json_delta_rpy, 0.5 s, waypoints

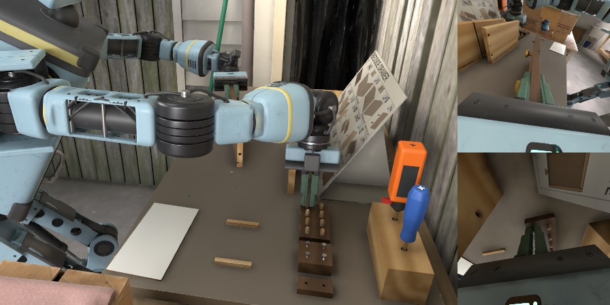R 634 -348 59, -9 -23 -97, 92 -38 1, 6. L 568 125 137, -13 -95 -27, -99 14 1, 15. Base. Camera 315 -1011 551, 18 87 -46, 98 -21 0

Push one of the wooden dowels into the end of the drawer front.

{"right": {"position": {"x": -5.8, "y": 9.3, "z": 42.0}, "rotation": {"roll": 6.0, "pitch": -0.8, "yaw": 1.0}, "grip": 0.00}, "left": {"position": {"x": -0.1, "y": -0.1, "z": 0.6}, "rotation": {"roll": -0.4, "pitch": 0.0, "yaw": 0.1}, "grip": 0.00}, "base": {"forward": 0.0, "left": 0.4, "turn_left": 0.0}}
